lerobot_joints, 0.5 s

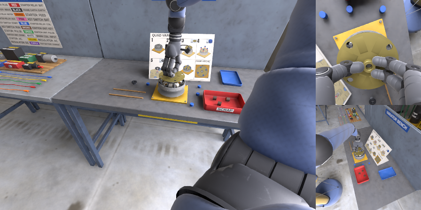R joints -10 133 -3 111 -58 37 21, 586 -607 121, -3 7 -100, -23 97 7, 15, tips 0 -20 158, 15 17 161, -15 17 161. Torso joints 536. Base. Head -43 39. Camera 117 -67 483, 57 -53 -63, -68 -73 0
{"j1.pos": -10.0, "j2.pos": 133.0, "j3.pos": -2.8, "j4.pos": 110.9, "j5.pos": -57.9, "j6.pos": 37.3, "j7.pos": 20.7, "grip.pos": 10, "thumb_x.pos": 0.0, "thumb_y.pos": -20.1, "thumb_z.pos": 158.1, "index_x.pos": 15.2, "index_y.pos": 17.3, "index_z.pos": 160.8, "middle_x.pos": -15.2, "middle_y.pos": 16.7, "middle_z.pos": 160.9, "t1.pos": 536.4, "forward.pos": 0.0, "left.pos": 0.0, "turn_left.pos": 0.0, "pan.pos": -42.9, "tilt.pos": 38.8}

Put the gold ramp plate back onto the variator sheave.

{"j1.pos": -10.9, "j2.pos": 132.1, "j3.pos": -2.8, "j4.pos": 111.3, "j5.pos": -57.2, "j6.pos": 35.8, "j7.pos": 21.2, "grip.pos": 0, "thumb_x.pos": 0.0, "thumb_y.pos": -4.7, "thumb_z.pos": 150.0, "index_x.pos": 15.2, "index_y.pos": -0.3, "index_z.pos": 150.0, "middle_x.pos": -15.2, "middle_y.pos": 0.0, "middle_z.pos": 150.0, "t1.pos": 536.5, "forward.pos": 0.0, "left.pos": 0.0, "turn_left.pos": 0.0, "pan.pos": -42.8, "tilt.pos": 38.8}
